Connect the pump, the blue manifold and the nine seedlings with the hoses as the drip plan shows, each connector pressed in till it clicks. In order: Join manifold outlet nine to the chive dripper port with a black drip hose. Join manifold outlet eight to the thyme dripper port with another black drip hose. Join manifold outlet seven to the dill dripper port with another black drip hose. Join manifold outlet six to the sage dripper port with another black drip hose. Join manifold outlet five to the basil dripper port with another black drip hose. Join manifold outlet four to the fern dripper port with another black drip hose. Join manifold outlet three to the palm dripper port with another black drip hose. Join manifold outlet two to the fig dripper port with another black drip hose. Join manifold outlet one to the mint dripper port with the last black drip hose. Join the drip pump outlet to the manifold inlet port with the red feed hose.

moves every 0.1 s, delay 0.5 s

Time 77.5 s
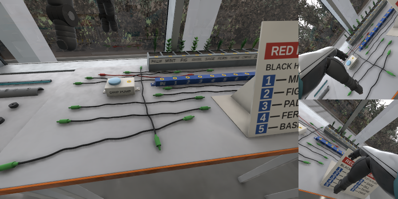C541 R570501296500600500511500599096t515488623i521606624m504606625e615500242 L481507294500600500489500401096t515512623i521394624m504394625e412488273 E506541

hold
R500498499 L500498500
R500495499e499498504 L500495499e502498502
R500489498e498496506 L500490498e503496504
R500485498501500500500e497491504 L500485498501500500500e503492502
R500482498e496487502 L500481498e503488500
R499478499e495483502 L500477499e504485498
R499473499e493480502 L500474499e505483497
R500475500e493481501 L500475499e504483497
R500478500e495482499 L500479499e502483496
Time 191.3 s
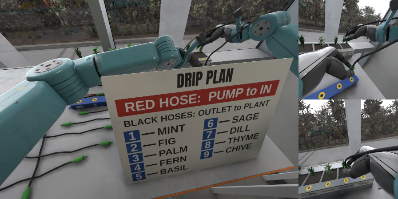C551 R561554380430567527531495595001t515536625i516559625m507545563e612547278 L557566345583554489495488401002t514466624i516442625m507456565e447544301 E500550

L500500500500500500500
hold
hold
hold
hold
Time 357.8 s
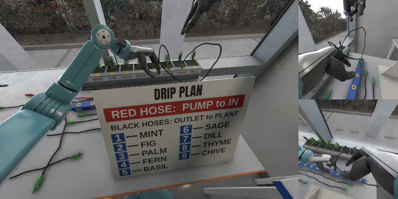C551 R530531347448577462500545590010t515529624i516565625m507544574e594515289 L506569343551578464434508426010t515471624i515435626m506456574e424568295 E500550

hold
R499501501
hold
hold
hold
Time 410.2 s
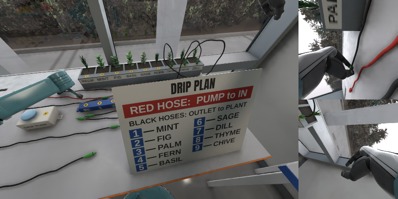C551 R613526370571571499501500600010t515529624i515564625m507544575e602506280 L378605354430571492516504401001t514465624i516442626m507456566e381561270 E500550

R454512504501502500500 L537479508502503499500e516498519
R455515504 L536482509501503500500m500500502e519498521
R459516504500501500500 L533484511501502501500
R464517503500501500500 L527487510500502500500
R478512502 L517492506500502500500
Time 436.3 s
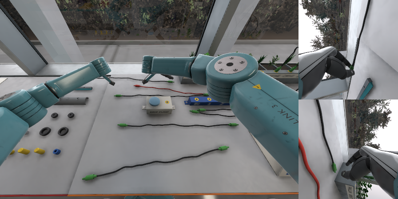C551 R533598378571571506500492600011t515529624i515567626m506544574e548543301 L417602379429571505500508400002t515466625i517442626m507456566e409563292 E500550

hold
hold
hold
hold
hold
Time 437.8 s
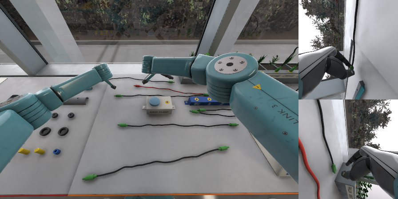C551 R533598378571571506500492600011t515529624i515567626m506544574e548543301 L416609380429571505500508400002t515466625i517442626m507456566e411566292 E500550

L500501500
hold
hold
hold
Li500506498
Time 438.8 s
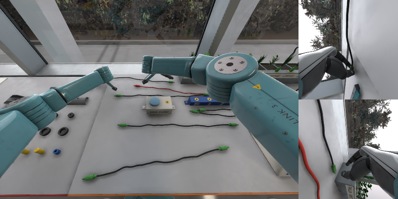C551 R533598378571571506500492600011t515529624i515567626m506544574e548543301 L417612381429571505500508400002t515466625i516442626m507456566e413567292 E500550

Lt501505500i500495500
Lt501505500i499495499m500501503
Lm500501505
Lt501503500i499499499m500500504
L500500500m499499504
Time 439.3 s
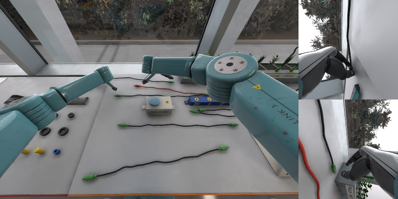C551 R533598378571571506500492600011t515529624i515567626m506544574e548543301 L417612381429571505500508400005t514468625i516439626m507456566e413567292 E500550

L500493500m499500502
L500484500t502502500m500500502
L500478500t501499500m500500502
L500478500t500498500m500500502
L500485500m500500502
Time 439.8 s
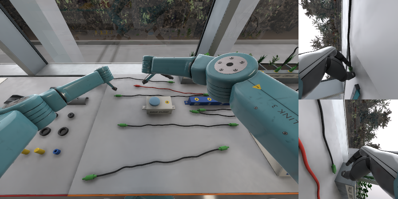C551 R533598378571571506500492600011t515529624i515567626m506544574e548543301 L416612381429571505500508400012t514472624i515435625m507456570e413567292 E500550

hold
L500499500
hold
hold
L499503499499504495500
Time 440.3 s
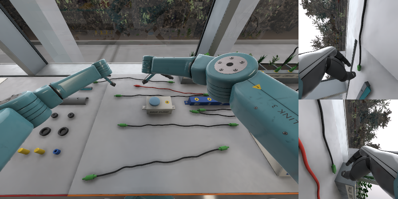C551 R533598378571571506500492600011t515529624i515567626m506544574e548543301 L417604381429571506500508400011t516472624i515435625m506456573e411564293 E500550

L499505499497508489500
L498506498496509486500e479496491
L498506499497509487500
L499507499498507490500
L499510499498505492500
L500513499
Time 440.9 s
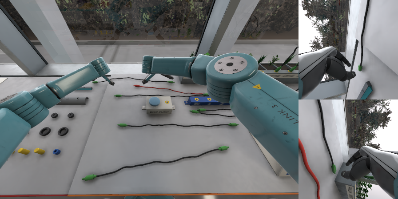C551 R533598377571571506500492600011t515529624i515567626m506544574e548543301 L416604380433574507497507400011t515471624i515435625m506457574e410564292 E500550

L499513500
L500508500
L500503500
hold
hold
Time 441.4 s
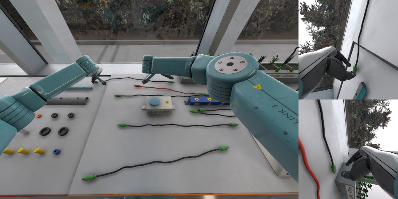C551 R533598377571571506500492600011t515529624i515567626m506544574e548543301 L417608380449586511485503401011t515471624i515435625m506457574e402563288 E500550

R499502499500505500500
R498504497500510500500e479515494
R497505496500512500500e472520491
R498507496500511500500e468519489
R498512497500507499500e473518488
R499517499e481517490
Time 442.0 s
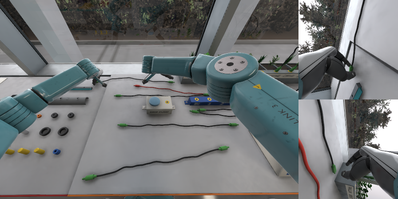C551 R533598377571571506500492600011t515529624i515567626m506544574e548543301 L417611380450586511485503401011t515471624i515435625m506457574e402565287 E500550

R500517500e484514491
R500514500e484510490
R500509500e488507491
R500505500e495504496
Re500501499
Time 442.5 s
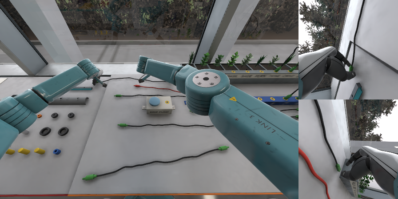C551 R532602375570571493517493598011t515529624i515567626m506544574e535552296 L417611380450586511485503401011t515471624i515435625m506457574e402565288 E500550

Rt502499500
hold
Rt502501501i500498500
Rt502503501i500496500
Rt502504500i500495500
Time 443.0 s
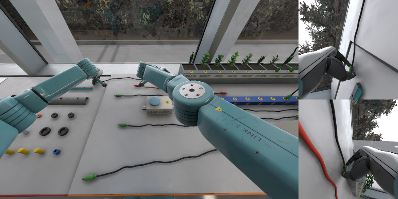C551 R532608375571570493517492598011t513530624i515567626m506544574e528556292 L417611380450586511485503401011t515471624i515435625m506457574e402565287 E500550

Rt502506500i500495500
Rt502506500i501495500
Rt502505500i501495500
Rt502502500i500498500
Rt503507498i501494498m500500499
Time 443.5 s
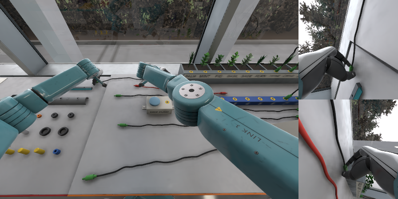C551 R532608375571570493517492598008t513531625i515564626m506544574e528556293 L417611380450586511485503401011t515471624i515435625m506457574e402565288 E500550

Rt504513495i502488495m500500497
Rt504517494i503484494
Rm500500497
Ri502484494m500500497
Rm500500497
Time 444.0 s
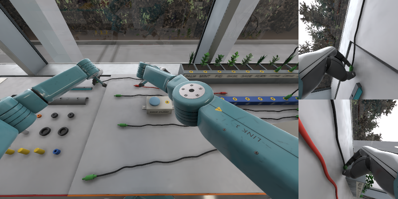C551 R532608375571570493517492598003t513534625i516560626m506544574e528556292 L417611380450586511485503401011t515471624i515435625m506457574e402565288 E500550

Rm500500497
hold
Rm500500497
L499501500
L498502500
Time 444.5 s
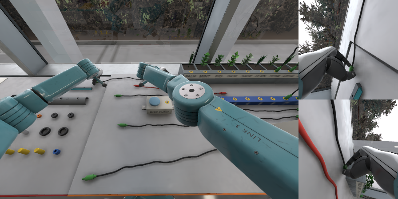C551 R532608375571570493517492598000t513536624i516559625m507544570e528556292 L417611380450586511485503401011t515471624i515435625m506457574e402565287 E500550

Rm500500497 L498503500t500495500i500505500
hold
Lt500495500
Rm500501499 Lt500495500i501505500
Lt500495500i501505500
Lt500497499i500503499
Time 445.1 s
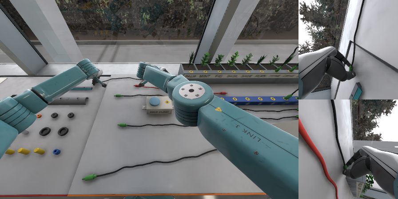C551 R532608375571570493517492598000t513536624i516559625m507544566e528556292 L416612380450586511485503401010t515471624i515435625m506457574e402565287 E500550

Lt501492497i501508497m500500498
Lt502486495i502514495m500500497
Lt502484494i503515494
Lt501490497i502510497m500500497
Lt501495498i501506498m500500497
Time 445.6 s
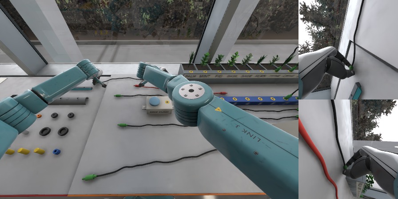C551 R532608375571570493517492598001t513536624i516559625m507545563e528556292 L416612380450586511485503401003t515466625i516440626m506456574e402565287 E500550

Lm500500497
Lm500500497
R499499500500500501500 L501498500i501505498m500500497
R495488500501501502500t504514495i502486495 L507486500500501498500
R492475501502502504500t504511496i502489496 L514473499499502496500t501494499i500504499m500500497
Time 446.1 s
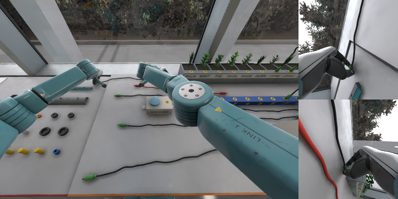C551 R532608375571570493517492598001t513536624i516559625m507545563e528556292 L416612380450586511485503401001t515465624i516441625m506456570e402565287 E500550

R492466501502504508500t502507498i501493498 L524466495497503492500t501495499
R492467501502507512500t501506499i501494499 L532466492496504489500m500500499
R495475500503509514500i501495499m500500501 L536473491495505487500
R498483500504509515500m500500502 L536481490494506485500
R501486500505509515500i501494498 L537486489494506485500t500496499e503494503
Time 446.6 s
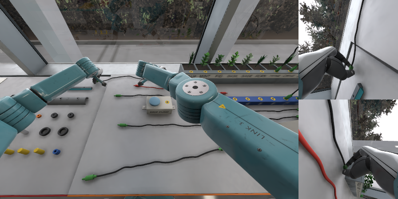C551 R531605375569572493518492598001t514536624i516559625m507545563e530555294 L418608380451587511484503401002t515466624i516441625m507456566e402564287 E500550

R501487499505509515500 L538488489494506485500i501506498m500500501
R501486498505509515500 L539489489494506485500i501505498
R501486497505509515500 L540492488494506485500
R500484497506508515500 L540493488494506485500
R500483496507507515500 L542493487494506486500
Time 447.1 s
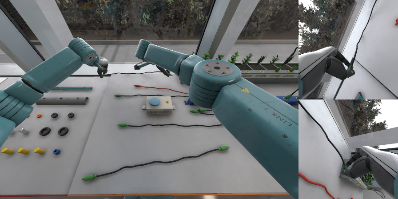C551 R527592375550586490533492594002t515535625i516560626m507545564e537545298 L436595375472596507475500403002t516465624i516440626m507456565e402560289 E500550

R500482495508507515500t500506498m500499501 L543493487494505486500
R500482495508507515500 L544494487493505486500
R499481495508507515500 L544495487493505486500
R499481494508506515500 L545496486494505486500
R500482495508505514500 L546496486494505486500e517506504
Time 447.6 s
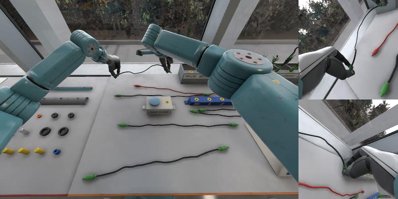C551 R526585374523597494549493587002t515535625i516560626m507545565e551540301 L458590368499600498465498407002t515466624i516440625m507456566e406560292 E500550

R501483496509505514500 L546496486494505487500e518505505
R502485497509505515500 L546496487494505487500
R503487498509504515500 L546496486494504487500
R504489500509503514500t499505498 L544495487494503488500
R504492501508502512500 L538496489495503490500
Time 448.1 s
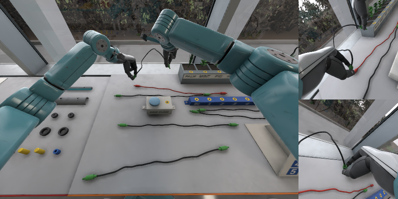C551 R525575372496600509561495579002t515535624i516560626m507544566e566539301 L483587360523596485455497411002t516466624i516440625m507456566e415563294 E500550

R503496502505501507500 L523498494497502494500
hold
hold
hold
L500500500
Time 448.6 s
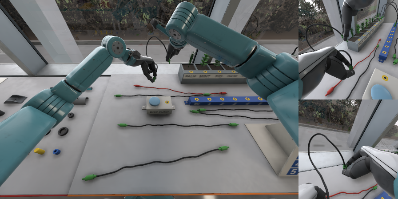C551 R525567372472592527567499574002t514535624i516559626m507544566e578542299 L508584353542586472448498415002t516466624i516441625m507456566e426567296 E500550

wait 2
Re504488499
Re507475498
Rt500507499i501493498e507468497
Re505467496
R500500500t500508498i501492498e501467496
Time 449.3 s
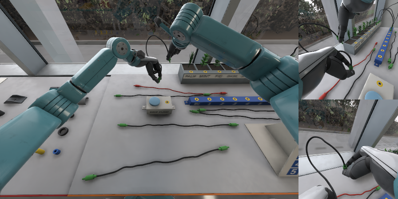C551 R526566372469590529568500574002t513535624i516559626m507544566e581543298 L511583351545584470447498415002t516466624i516441625m507456566e429567296 E500550

Rt501509497i502491497m500501499e499468495
Rt501510497i502489497m500501498e497468494
Rt501508497i501491497e494469494
Rt501507498i500492498e491467493
Rt501508497i501491497e489468491
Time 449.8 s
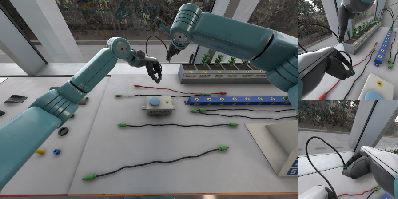C551 R526566372469590530568499574002t513535625i516559626m507544566e583531298 L511584351545584470447498415002t515466624i516441625m507456566e429567296 E500550

Rt501510497i501490497m500500499e486471492
Rt501509498i501491497e484472491
Rt501506498i501495498e482473490
Ri501494498m500500501e483478491
Rt501506498m500499502
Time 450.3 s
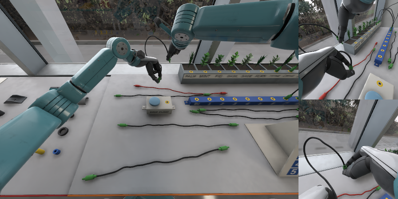C551 R526566372469590529568500574002t513535624i516559626m507545564e581514294 L511583351545584470447498415002t515466624i516441625m507456566e429567296 E500550

Ri501494498
R501500500
Rm499500501
hold
B500499500
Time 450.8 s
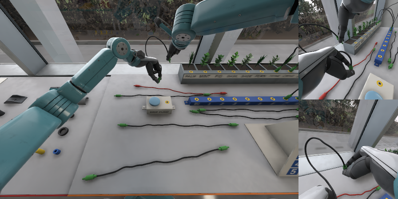C551 R526567372468590529568500574002t513535624i516559626m507545563e572500290 L511584351545584470447498415002t515466624i516441625m507456566e429567296 E500550

B499494501
B499487502
B498479503
B497471503
B496463504
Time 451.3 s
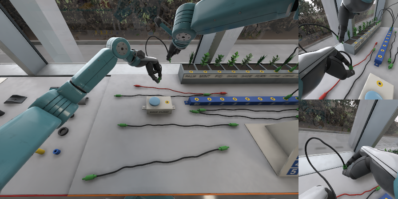C551 R526566372469590529568500574002t513535624i516559625m506544565e572500290 L511583351545584470447498415002t515466624i516441625m507456566e429567296 E500550

B496457505
B495451506
B494446507
B494441508
B494437508
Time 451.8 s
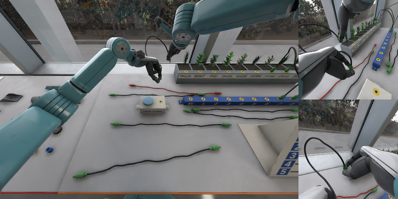C551 R526566372469590529568500574002t513535624i516559625m506544565e570500290 L512584351545584470447498415002t515466624i516441625m507456566e428567297 E500550

B494435508
B494433508
B493432508
B493432508
B493433508
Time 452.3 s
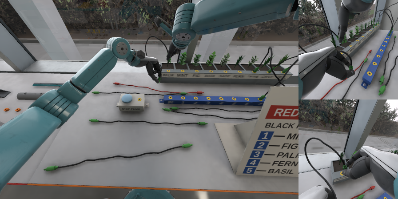C551 R526566372469590529568500574002t513535624i516559625m506544565e569500290 L512583351545584470447498415002t515466624i516441625m507456566e426567297 E500550

B494435508
B494438508
B494442508
R499500500 B495446507
B495452506
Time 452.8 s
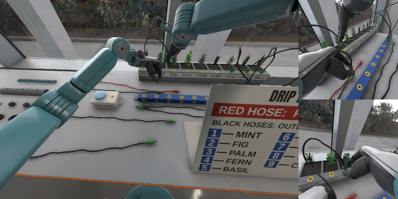C551 R526566372469590529568500574002t513535624i516559625m506544565e568500290 L511583351545584470447498415002t516466624i516441625m507456566e426567297 E500550

B496458505
B496465504
B497472503
B498479503
B499487502
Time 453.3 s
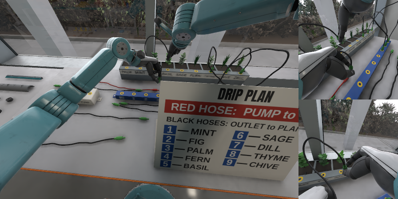C551 R526566372469590529568500574002t513535624i516559625m506544565e569500290 L511583351545584470447498415002t516466624i516441625m507456566e427567297 E500550

hold
hold
hold
hold
hold
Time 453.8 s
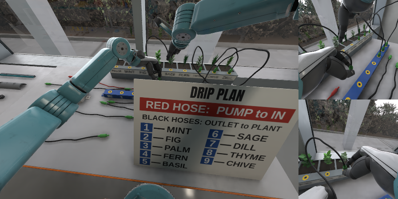C551 R526566372468590529568500574002t513535624i516559625m506544565e571500290 L511584351545584470447498415002t515466624i516441625m507456566e428567297 E500550

hold
hold
hold
R504499501503500504500e512504500 L514498496498501497500
R508499503506500508500e524509500 L529497491497502494500
